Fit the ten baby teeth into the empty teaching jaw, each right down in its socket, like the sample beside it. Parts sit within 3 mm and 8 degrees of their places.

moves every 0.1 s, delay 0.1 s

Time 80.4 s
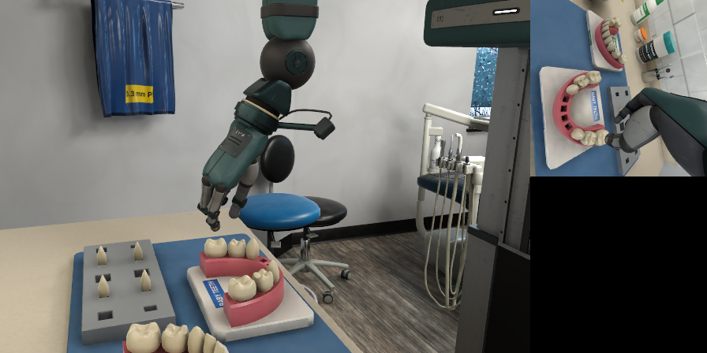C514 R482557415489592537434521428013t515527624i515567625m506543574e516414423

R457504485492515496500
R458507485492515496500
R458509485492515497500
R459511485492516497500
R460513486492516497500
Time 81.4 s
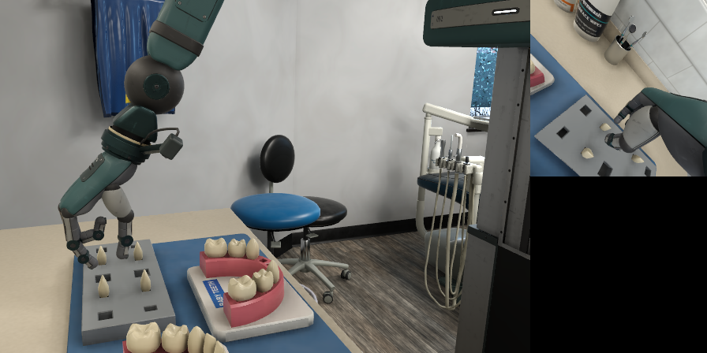C514 R444567401515598511408518465013t515527624i515567625m506543574e509437422

R498503500
hold
hold
hold
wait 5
R500504500t501503500i501497500
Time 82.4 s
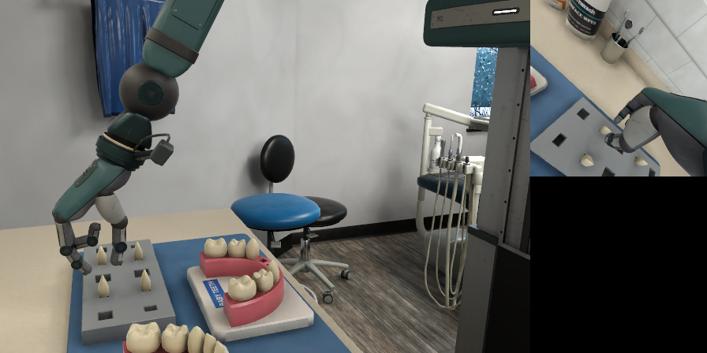C514 R443568401515598509407517468013t515527624i515567625m506543574e509439423

R500510500t501507499i501494499m500501498
R500514500t501502500i500498500m500501500
R500515500t500505499i500495499m500500499
R500513500t500498500i499502500m500500501
R500510500m500500501
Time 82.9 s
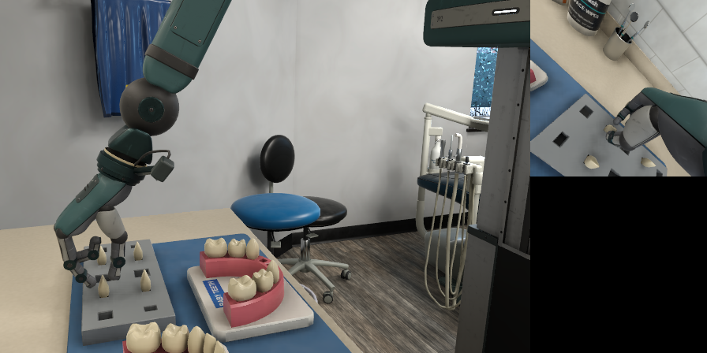C514 R443574401516598509407518468005t515533624i516561625m506544573e508443422

R500506500t500497501
R500503500
R500501500
hold
hold
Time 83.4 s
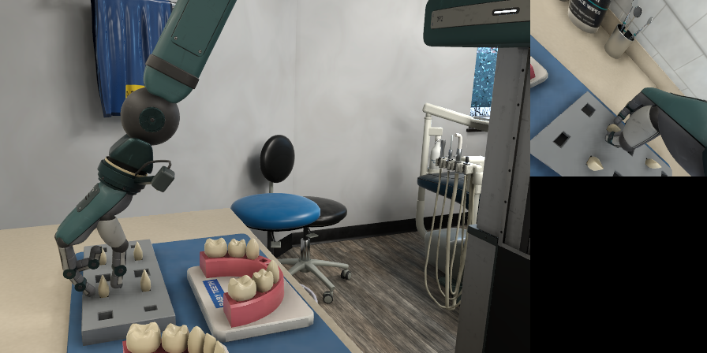C514 R443576401515598509407517468010t515530625i515564625m506544574e508446422

Rt500506500i500497501
hold
R499500500t500506500i501495500
Rt500505500i501493500
Rt500501500i500496500
Rt500505498i500495498
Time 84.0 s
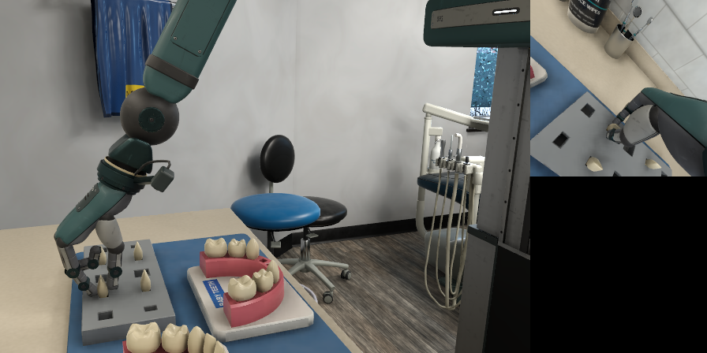C514 R443576401515598509407517468003t515534625i516560626m506544574e508447422

Rt501510496i502492496m500500497
Rt501513496i502490496
Rm500500497
Rt501511497m500500497
Rm500500497
